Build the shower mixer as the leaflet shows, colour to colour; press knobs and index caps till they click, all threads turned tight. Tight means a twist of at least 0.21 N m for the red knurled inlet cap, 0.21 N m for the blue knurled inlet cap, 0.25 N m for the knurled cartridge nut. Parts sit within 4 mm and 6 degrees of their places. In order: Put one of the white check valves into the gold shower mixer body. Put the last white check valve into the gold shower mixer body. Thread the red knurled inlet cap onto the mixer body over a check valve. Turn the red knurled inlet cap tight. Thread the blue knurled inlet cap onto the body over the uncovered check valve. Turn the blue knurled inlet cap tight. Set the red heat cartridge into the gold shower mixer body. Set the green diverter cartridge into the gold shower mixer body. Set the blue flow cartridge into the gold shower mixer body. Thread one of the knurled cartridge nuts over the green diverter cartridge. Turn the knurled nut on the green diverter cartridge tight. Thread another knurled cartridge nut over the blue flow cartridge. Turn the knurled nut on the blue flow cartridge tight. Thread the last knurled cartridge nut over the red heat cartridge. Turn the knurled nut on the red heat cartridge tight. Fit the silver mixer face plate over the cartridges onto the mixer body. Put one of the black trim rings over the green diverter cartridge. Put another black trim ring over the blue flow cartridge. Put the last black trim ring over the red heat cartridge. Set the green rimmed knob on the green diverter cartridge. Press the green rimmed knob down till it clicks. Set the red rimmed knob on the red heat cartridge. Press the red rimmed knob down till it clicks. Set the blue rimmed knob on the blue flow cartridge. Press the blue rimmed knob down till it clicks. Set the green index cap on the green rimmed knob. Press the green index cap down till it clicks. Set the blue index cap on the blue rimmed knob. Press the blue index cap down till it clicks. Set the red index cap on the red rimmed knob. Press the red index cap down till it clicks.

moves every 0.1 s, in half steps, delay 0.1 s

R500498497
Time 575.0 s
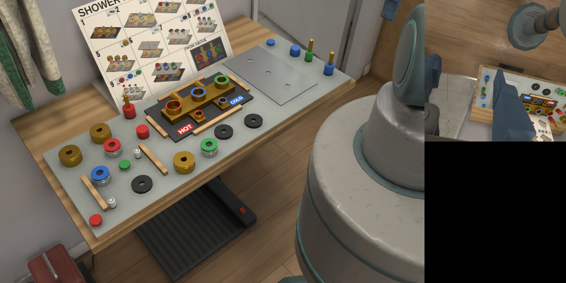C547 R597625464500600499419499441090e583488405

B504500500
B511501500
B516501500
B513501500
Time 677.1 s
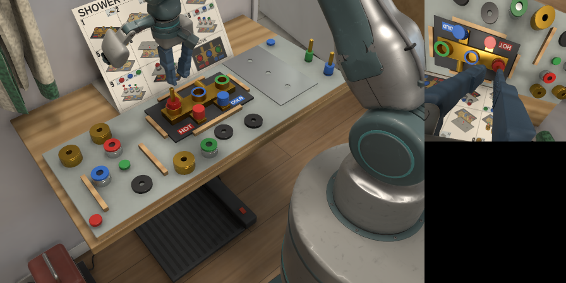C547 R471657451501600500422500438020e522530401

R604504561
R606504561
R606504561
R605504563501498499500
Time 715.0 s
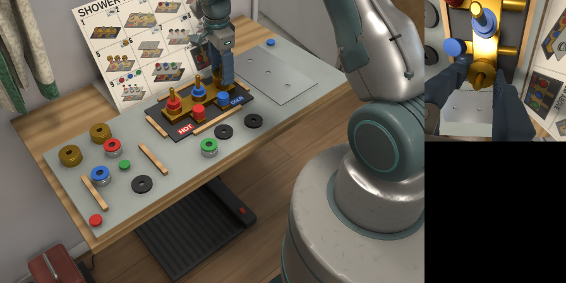C547 R497675479500600499466501594051e530541422

R526498492500622497500
R524498488500618497500
R519498485499604499500
R514498486499584499500
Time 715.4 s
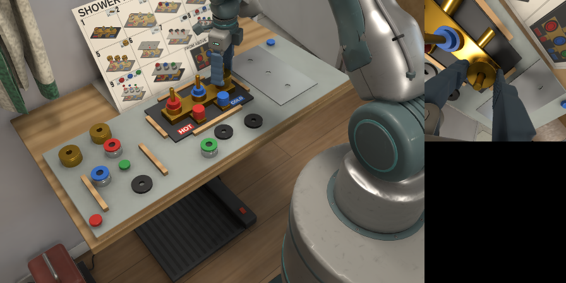C547 R502675479500600500548500588051e533540422

R509498489499550499500
hold
hold
R500498497500500500500
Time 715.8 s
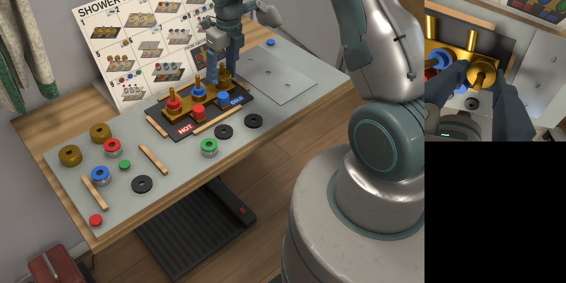C547 R504675477501600499578500562051e534539421

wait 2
R500498500500494500510
R500498503500480500505
R493498510500442500500
R484498515500404500500
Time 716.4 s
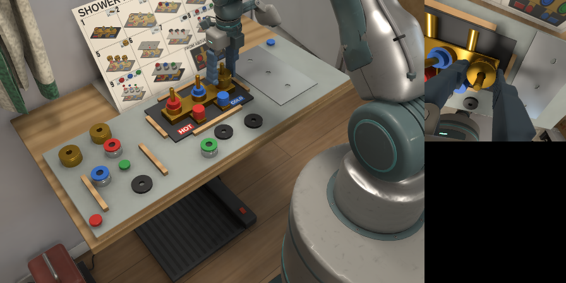C547 R504675477501600499575500566051e533539422

R476498512500382500500
R473498507500378500500
R472498499501378501500
R472498494501380501500
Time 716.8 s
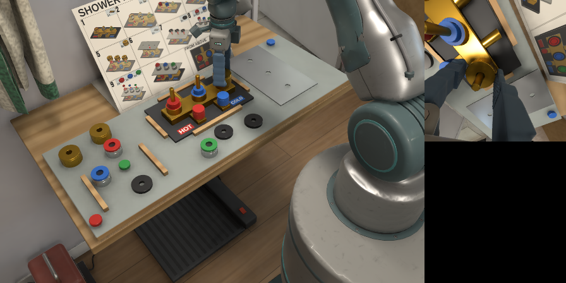C547 R499675480501600499499501600056e530542423

R472498488501380501500
R475498483501380501500
R479498478500378500500
R486496474500378500500
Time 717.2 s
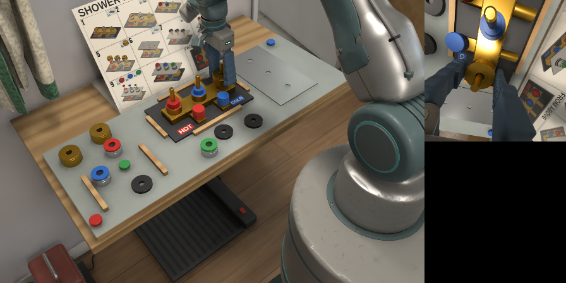C547 R493675478501600500424500565056e528542421

R492496472499380501500
R498498469499380501500
R502498470499380501500
R508498470499378499500
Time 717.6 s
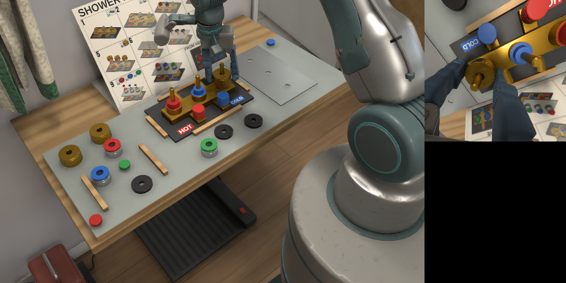C547 R492675473500600500400500495056e527540419

R515496475499380499500
R520498475500380500500
R526498481499380501500
R529498486499378499500
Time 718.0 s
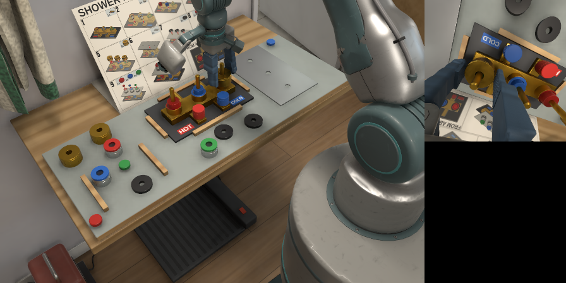C547 R494675468500600500438500421056e528538417

R528498495499378499500
R528498498499378499500
R528498503500380500500
R528498509500380500500
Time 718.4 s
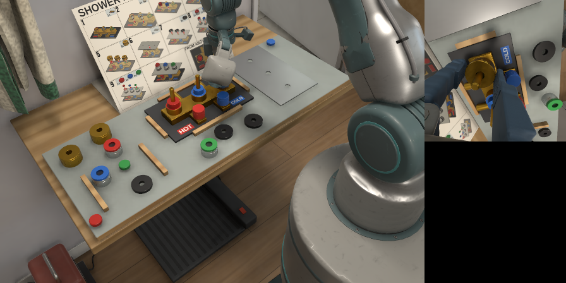C547 R500675466500600499530499405056e532536417

R525498517500380500500
R521498522500378497500
R515498524501378499500
R509498524501382499500
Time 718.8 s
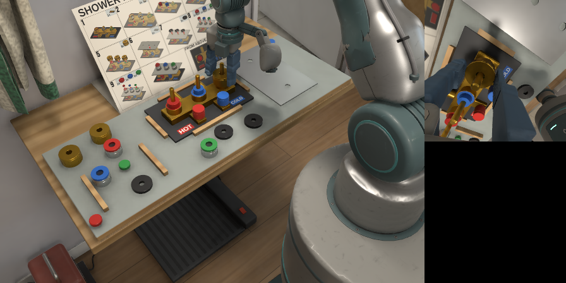C547 R505675470500600499587499450056e534536418

R502496523500396500500
R497496517500416500484
R497498508500450500500
R499498501
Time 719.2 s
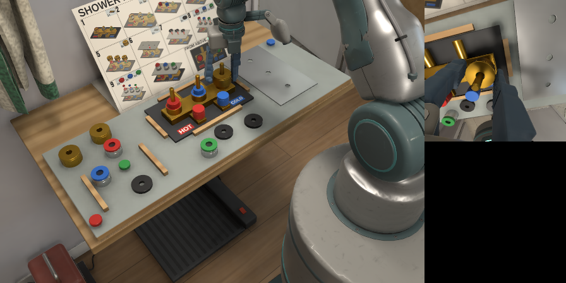C547 R505675474501600498598499522056e534538421

hold
R503498497501508499500
R502498490501534499500
R502498482501564499500
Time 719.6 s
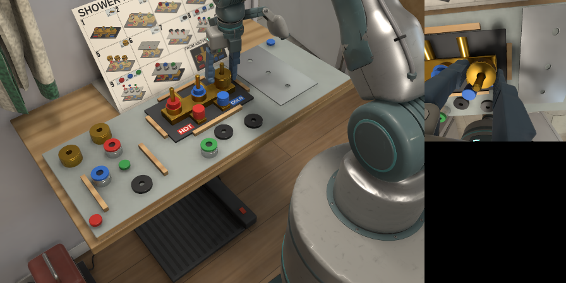C547 R505675475501600499596500529050e534538421

R499498476501596499500
R495498472501614499500
R488498473500624500500
R483498474500624500500
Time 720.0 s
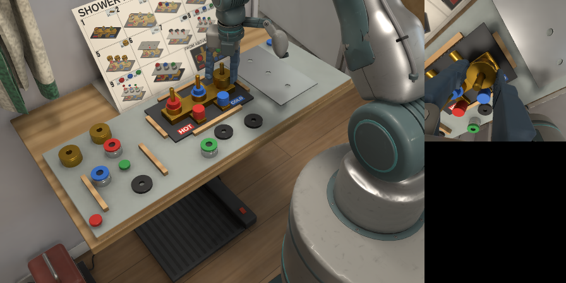C547 R504675470501600500591499458050e533536418

R479498478499624501500
R476498484499624501500
R473498490500624503500
R473498495500624503500
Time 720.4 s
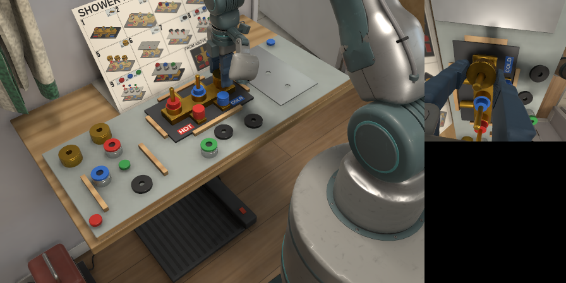C547 R501675467501600499535499406050e531536417

R472498502500626503500
R473498507501626501500
R477498514501626501500
R481498518503626503500
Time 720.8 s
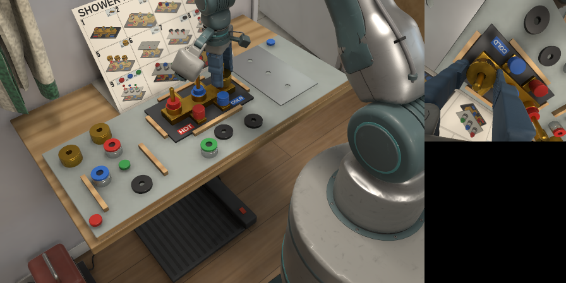C547 R496675468501600499450499414050e529538417

R487498521504626501500
R492498524503626500500
R498498524503626500500
R504498524503626500500
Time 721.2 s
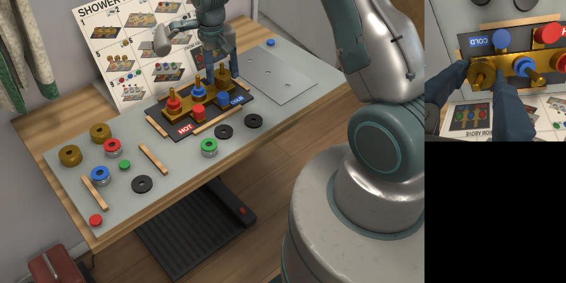C547 R493675472500600499401500484050e528540419

R511498523503626500500
R517498520501626499500
R521498516501626499500
R524498510501626499500
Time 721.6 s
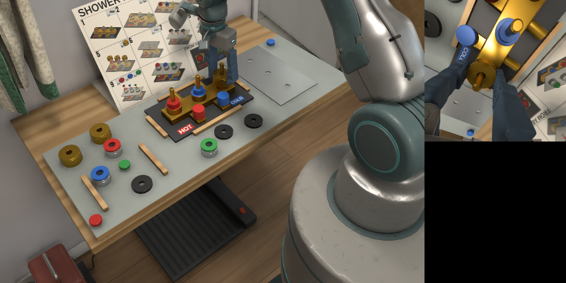C547 R495675478500600499434500575050e529542422

R527498505501626499500
R527498499501626499500
R527498493501626499500
R524498488501622499500
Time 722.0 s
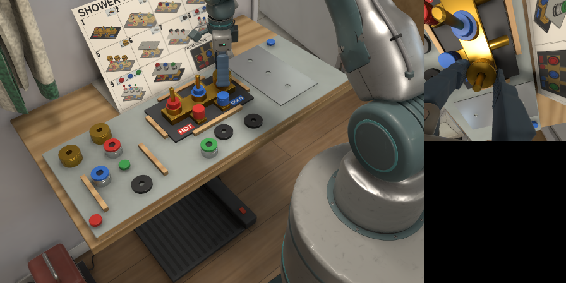C547 R500675479500600500516500599050e532541422

R521498485500608500500
R516498485500586500500
R509498489499550499500
R503498494499520499500
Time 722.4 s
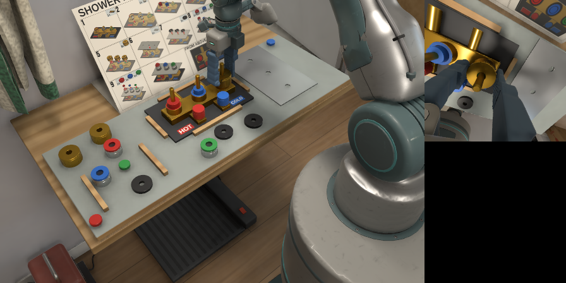C547 R503675477501600500573500568050e533540422

hold
hold
R501498501500492500510
R501498504500478500505
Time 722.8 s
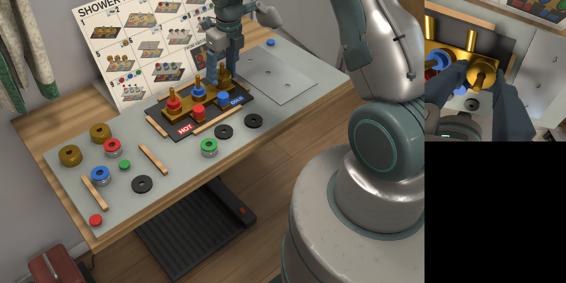C547 R504675477501600499579500562050e533539422

R493498510500442500500
R484498512500404500500
R476498512500382500500
R473498507500378500500
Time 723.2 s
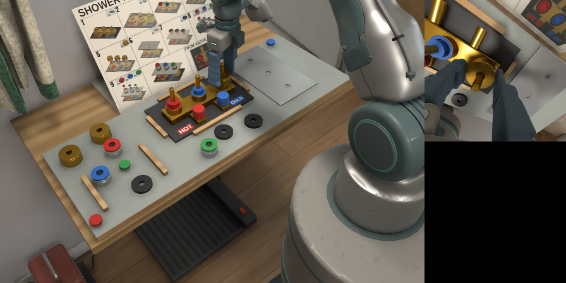C547 R502675479501600499550500587056e533541423

R470496501500380500500
R470496492501380501500
R472496488501380501500
R476498484501378501500
